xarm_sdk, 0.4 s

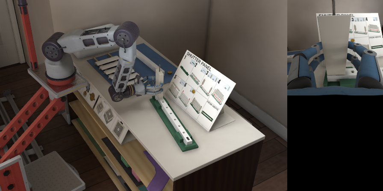R 655 -360 139, 94 -33 1, -33 -94 -1, 55, tips 19 -35 146, 18 36 146, -18 36 146, -18 -35 146. Base. Camera -586 -1760 1404, 51 63 -58, 78 -63 0
arm.set_servo_cartesian([654.7, -360.0, 139.1, -55.7, -89.1, -143.5])
arm.set_gripper_position(373)
arm.move_thumb(19.0, -35.4, 145.8)
arm.move_index(18.4, 36.0, 146.1)
arm.move_middle(-18.4, 36.3, 146.3)
arm.move_ring(-18.4, -35.2, 146.3)
base.move(0.0, 0.0, 0.0)

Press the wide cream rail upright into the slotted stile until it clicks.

arm.set_servo_cartesian([654.7, -360.0, 136.0, -79.3, -89.3, -119.8])
arm.set_gripper_position(390)
arm.move_thumb(19.0, -36.4, 145.8)
arm.move_index(18.4, 38.3, 146.4)
arm.move_middle(-18.4, 37.7, 146.4)
arm.move_ring(-18.4, -36.5, 146.4)
base.move(0.0, -0.1, 0.0)
